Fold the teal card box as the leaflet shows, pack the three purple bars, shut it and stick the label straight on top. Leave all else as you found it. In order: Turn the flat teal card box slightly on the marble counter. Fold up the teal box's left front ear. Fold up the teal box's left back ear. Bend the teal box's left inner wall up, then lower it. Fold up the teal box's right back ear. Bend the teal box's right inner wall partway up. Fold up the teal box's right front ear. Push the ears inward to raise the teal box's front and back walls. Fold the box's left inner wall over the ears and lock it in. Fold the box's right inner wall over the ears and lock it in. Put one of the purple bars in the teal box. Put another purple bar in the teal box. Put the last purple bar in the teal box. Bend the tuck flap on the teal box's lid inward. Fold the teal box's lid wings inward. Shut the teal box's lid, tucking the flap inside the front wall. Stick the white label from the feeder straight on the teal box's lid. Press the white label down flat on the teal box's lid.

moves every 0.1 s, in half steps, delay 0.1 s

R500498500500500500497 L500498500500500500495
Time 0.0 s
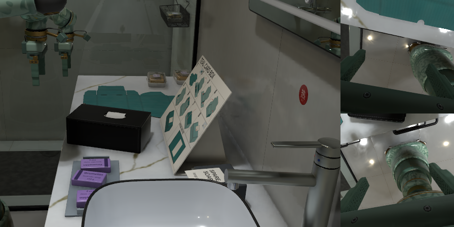C522 R397612595500600500510500401110e424537531 L398635694499600500511500401110e334553714

R528484501500502500500 L519480482500504500500
R571462501500506500495 L549448455498508499495
R601448500500508500500 L569428438497510500500
R611446501500508500500 L576422434497512500495
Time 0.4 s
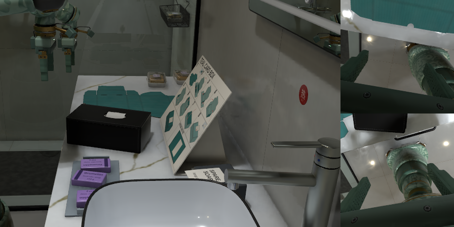C522 R410606595500600500507500400104e424534527 L407625686499600499506499400100e340565713

R609444502500508500500e500488484 L576422434498512499500
R607444502500510500495e501490493 L575422432498512499495
R607444502501510498500 L575422432497512500500
R607444502500508497497 L576422434497512500495
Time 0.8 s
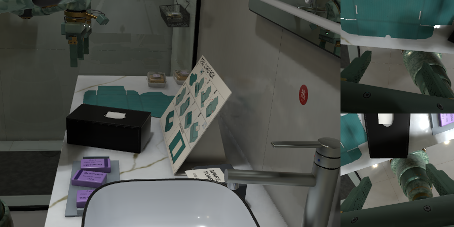C522 R434594596499600500500500400099e424531525 L423609671499600497497497400090e362572706

R608444504500508497500 L576422434497514500500
R607446502500508500500 L575422432497514497495e596450456
R578460501500506500500 L575420432497512497500e586436456
R533482499500504497500 L573422434497510497500e581428449
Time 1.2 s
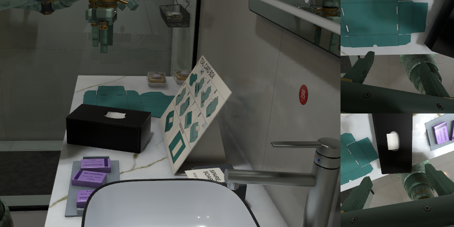C522 R456583596498600500494500400096e422529533 L440592657499600496487496401080e383561697

L552442452498508499500e557446459
L522472477
R497500503
L499500502
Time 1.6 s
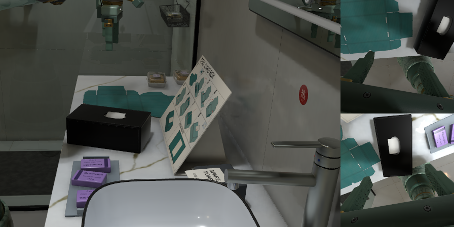C522 R456582596500600500494500400096e422529533 L447585651499600495484495401080e391554691

L499498502498500499500
hold
L498500499
R498498499
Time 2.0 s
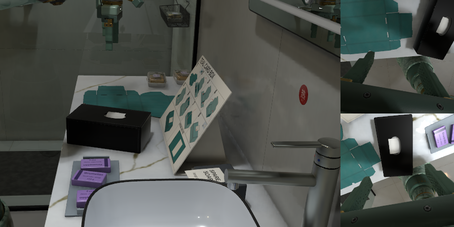C522 R456582596500600500494500400096e422529533 L447585651500600495484495401080e391554691

hold
hold
hold
B500503503
B500511510
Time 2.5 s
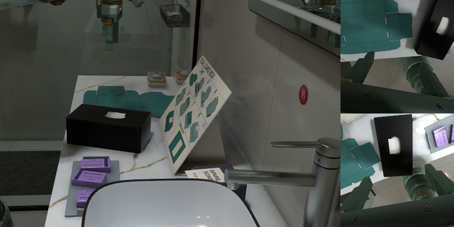C522 R456582596500600500494500400096e422529534 L447585651500600495484495401080e390554692

B501521520
B501530529
B500538537
B500545543
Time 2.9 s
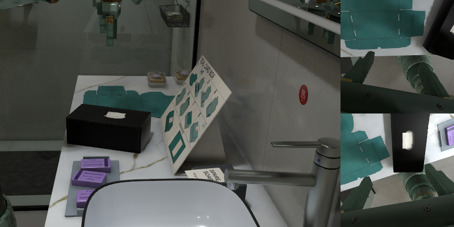C522 R453582619500600500502500400096e424529553 L439585673500600495492495400080e379554709

B500549547
B500551548
B500551548
B501549546
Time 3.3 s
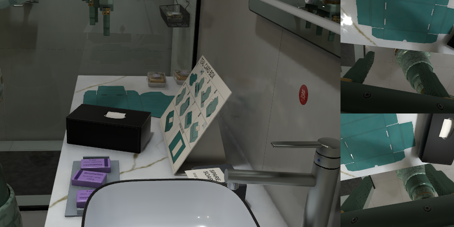C522 R442582659500600500517500401096e423529589 L421585710501600495507495400080e356554736

B501543541
B500535534
B500527526
B500517516
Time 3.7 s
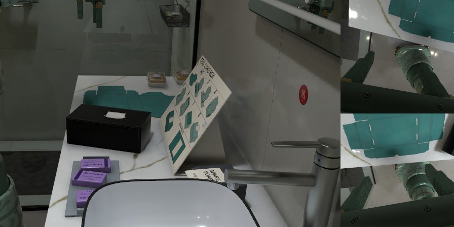C522 R430582686500600500527500404096e419529615 L404585735502600495517494402080e337555754

B500507507
hold
hold
hold
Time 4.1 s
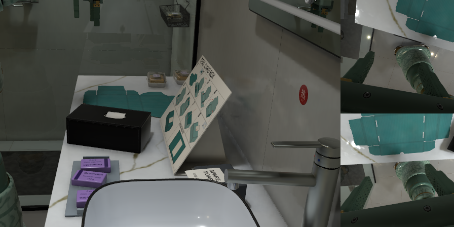C522 R429582688500600500528500404096e418529618 L402585737501600495518495402080e335554756

hold
E498499
E482494
E453484
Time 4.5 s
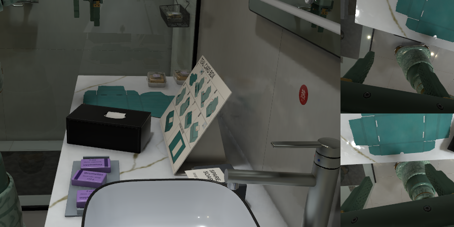C522 R429582689500600500528500404096e419529618 L402585737502600495518495402080e335554756

E418473
E390464
E376459
E381460
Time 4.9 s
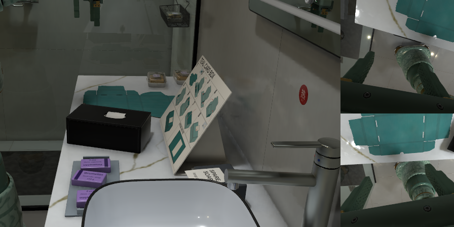C522 R429582689500600500528500404096e419529618 L402585737502600495518495402080e335554756

E401467
E436479
hold
hold
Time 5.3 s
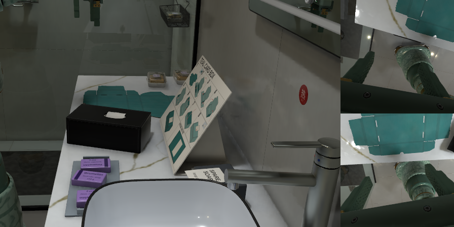C522 R429582689500600500528500404096e419529618 L402585737502600495518495402080e335554756

hold
hold
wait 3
R500504500 L501504498e499496502
R500514500e504516499 L501514498e494492507
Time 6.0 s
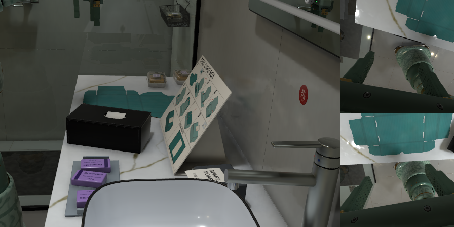C522 R429582689500600500528500404096e419530618 L402585737502600495518495402080e335554756

R500528500e508530500 L500526500e493498510
R501538498e513538499 L499536502e495512511
R501546498e515544498 L500546500e497524510
R500550500e515544500 L500550500e497526510
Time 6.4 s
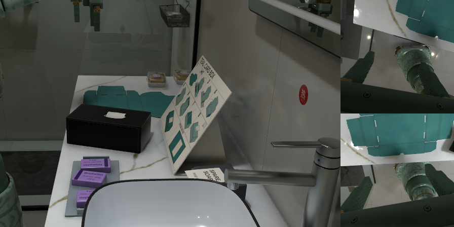C522 R429590689500600500528500404096e421538617 L402592737501600495518495402080e334557758

R500546500e512542501 L501546498e500528508
R500536500e512536501 L500538500e502526507
R500532500499500502500e510532501 L498532499499500502500e502526509
R499538498e513536499 L498536499e502532509
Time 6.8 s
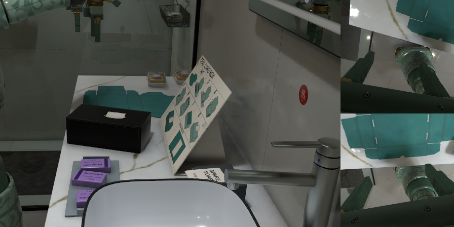C522 R430599689500600500528500404096e424546618 L402602737501600495518495402080e334563760

R501538498e513536499 L500538500e502532509
R500534500e513534499 L501536498e502530509
R498536499e515536500 L499538498e502532509
R498540499e515536500 L498540499e501534511
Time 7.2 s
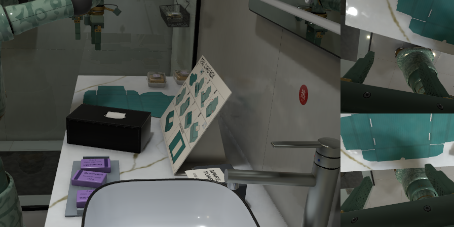C522 R430608689499600500528500404096e427554617 L402610737501600495518495402080e334570762

R500542500e515536500 L500540500e501536511
R500544500e516538501 L500542500e501538511
R499542498e516538501 L498542499e501538511
R499540498e516536501 L498542499e501536511
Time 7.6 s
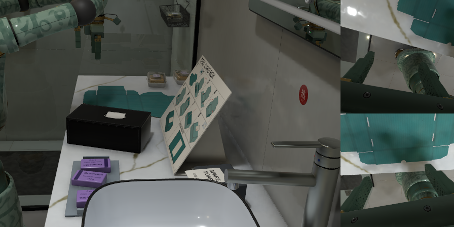C522 R430617689499600500528500404096e430562617 L402620737501600495518495402080e334578764

R498538499e515534500 L499538498e501536511
R498538499e515532500 L499536498e501534511
R498534499e515528500 L498534499e501532511
R496526499501500498500e515526500 L498528499501500498500e501530511
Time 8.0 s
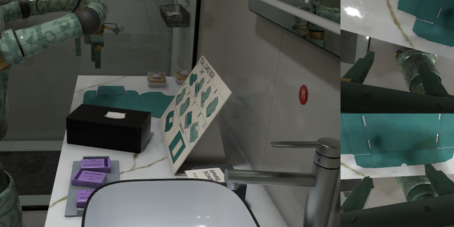C522 R430626689499600500528500404096e434569617 L402628737501600495518495402080e335585766

R498514499e508514500 L498516499e498520508
R497504497e502502499 L497504497e499504502
Re498494499 L497496497
hold
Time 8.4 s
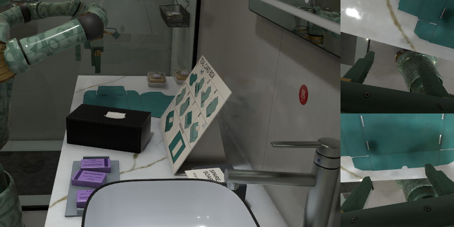C522 R429628689500600500528500404096e434570617 L402631737502600495518495402080e335587767

hold
hold
R517516461500504500483 L534518497502502501483
R537534421500506500466 L572536496502502501466
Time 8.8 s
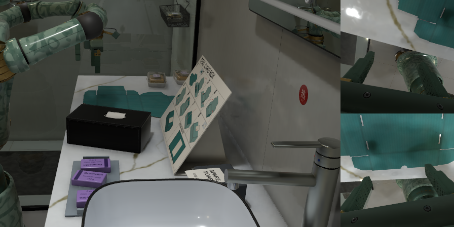C522 R429629688500600500528500404096e436571614 L403632737502600495518495402076e338588767

R549542404500508500500 L590546493504502501500
R546540407500508500484 L590546493504502501483
R541538408500508500500 L585544495504502499500
R544540406500508500483 L587544494504502499483
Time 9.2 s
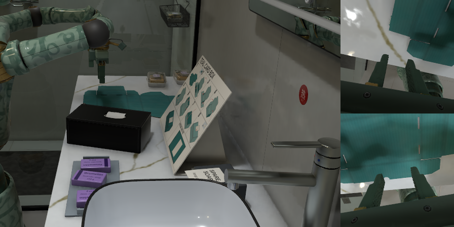C522 R439638668500600500522500402046e443575594 L421641736500600497516497401029e355593760

R546540407499506502500 L587544494502504499500
R546540407498506501483 L581540494502504499500
R543538408498508499500 L549526497
R540536414498508499500 L517510499
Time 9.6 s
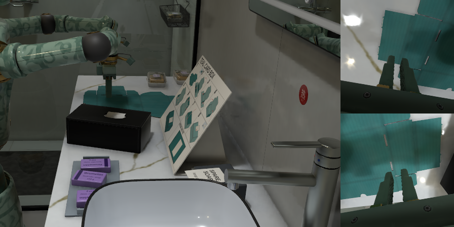C522 R449647648500600500517500401012e445581574 L438650735499600499514499401012e368598750

R524520446
R507506481 L500498500
hold
hold
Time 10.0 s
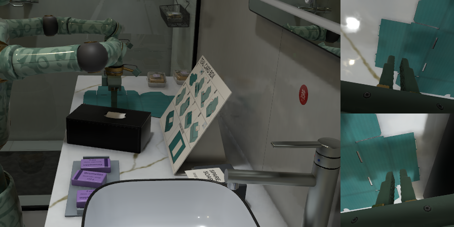C522 R453651638500600500515500401012e445584568 L439651735500600499514499401012e368598750

hold
hold
R498498501
L499498498
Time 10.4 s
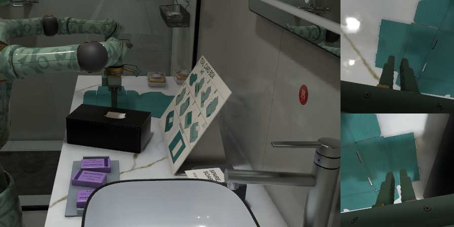C522 R453651639500600500514500401012e445584568 L439651735500600499514499401012e368598750

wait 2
L500498500
hold
R500514500 L500514500
R501542498 L500542500
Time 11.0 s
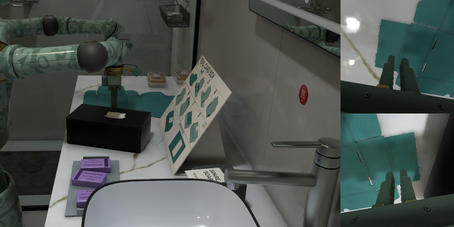C522 R453651639500600500514500401012e445584569 L439651735500600499514499401012e368598750

R501560496 L500562500
R501558496 L500562500
R499546498 L500550500
R498532499 L500534500
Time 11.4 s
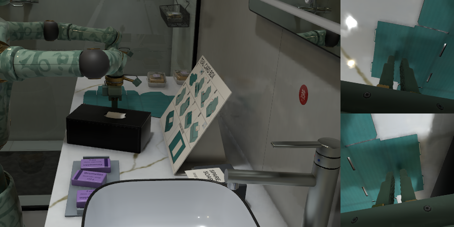C522 R453663638500600499514499401012e446591569 L439663735500600499514499401012e369606749

R510516503502496499500 L490518499502492499500
R527512506500484500500 L472514496500482500500
R545512511500476500500 L460514493499476502500
R552512515500474500500 L456514494499474504500
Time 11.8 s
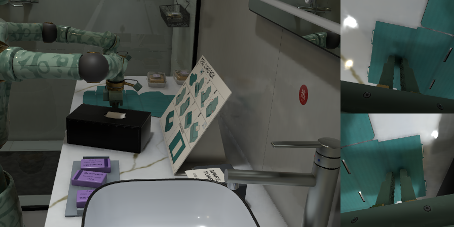C522 R456664639500600500522500402012e446593571 L436665734501600500522500402012e365606752

R552512515500474500500 L457514490497474503500
R549512518501474498500 L456514487497474503500
R539512515501480498500 L464514488497478503500
R521512508500490500500 L481514494
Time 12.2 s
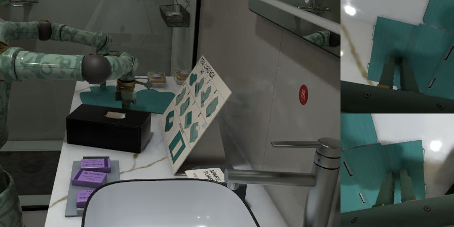C522 R466664642500600500539500408012e447595575 L428665732501600501540500408012e359604757

R510498503 L492502498
R506474502 L494482498
R497446512501500498514 L490456493499502502512
R483430530 L481434480498504499500
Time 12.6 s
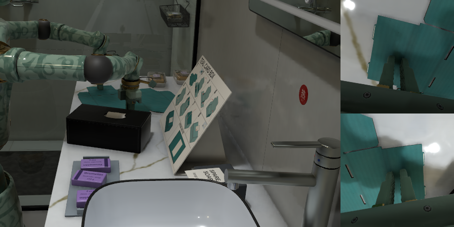C522 R468661643499600500542500409014e447592576 L427663732500600500542500409012e358602758

R472442554500502500523 L469442462494508500530
R465466577498504499500 L458472444492512500500
R460480588498504499523 L447490431492516500528
R457482592 L443494425491516502500
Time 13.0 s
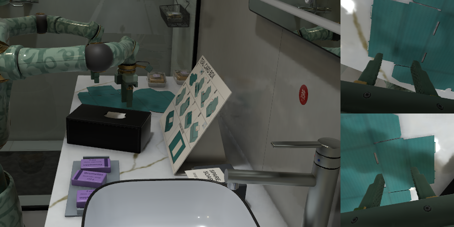C522 R462651657500600499540499408063e446586590 L419653722501600496535496407066e355597760

R457482592500504500524 L455496441491512502500
R457484590 L477500471496508501500
R467488570501502498500
R484494533
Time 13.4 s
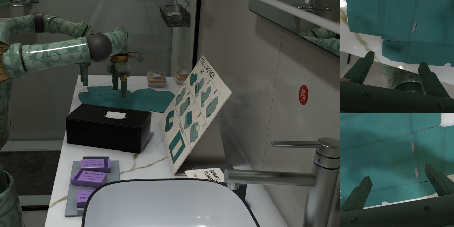C522 R453647676500600498538498408096e442584608 L412653712500600492528492404080e354597760

hold
hold
hold
hold
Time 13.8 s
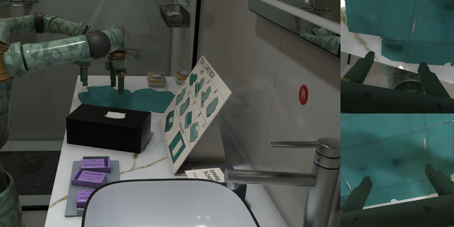C522 R452647678501600499538498407096e442584608 L412653712500600492528492404080e354597760

R499530498
R499562498 L500502500
R501574498 L500526500
R500570500 L498548499
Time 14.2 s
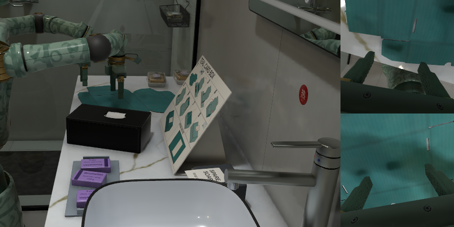C522 R452656678501600498538498407096e443590609 L412654713500600492528492404080e354599760

R498550499500500500500 L498552499
R498530499 L499546498
R498520499 L499532498
R499526498 L499520498
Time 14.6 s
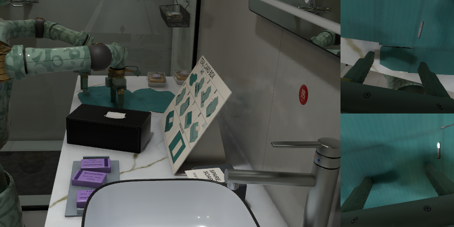C522 R452664678501600499538499407096e443595609 L412664712499600492528492404080e354605760

R499526498 L504512495
L505512491
L506510485
L507510483
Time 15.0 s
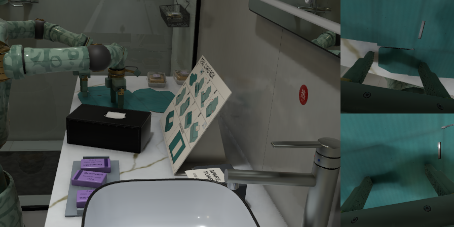C522 R452664678501600500538500407096e443595609 L412665712500600494528495404082e356604759

L507506483
L506502487
L505500491
hold
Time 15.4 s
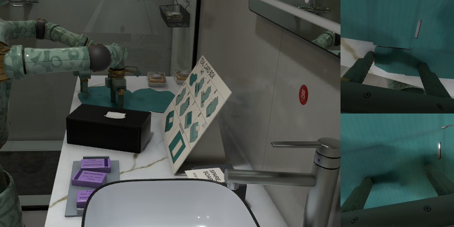C522 R452665678501600500538500407096e443595609 L412665710499600494529495404082e357604758

hold
L504496495500502485500
L504492495506500471500
L506488495508496465500
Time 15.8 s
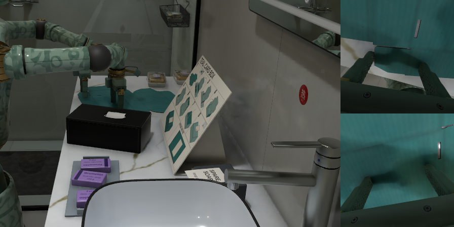C522 R452665678501600500538500407096e443595609 L412664710506600496528494404081e354605760

L507488496507490469500
L510486495502480480500
L512482495495474490500
L511478491492482500500
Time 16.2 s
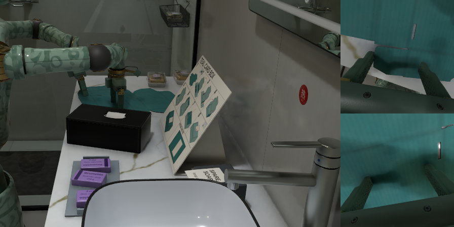C522 R452664678501600500538500407096e443595609 L414662710525597503537493407081e351604762

L508474486493494504500
L507472481491502510500
L509474477486506513500
L510476474482508513500
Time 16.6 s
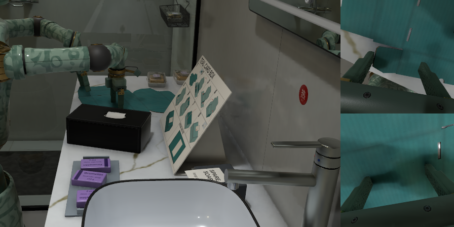C522 R452664678501600500538500407096e443595609 L415656708520598499541491409081e354600760

L513478470479510515469
L516488465476508512500
L517504461475506507464
L517520463477504502500
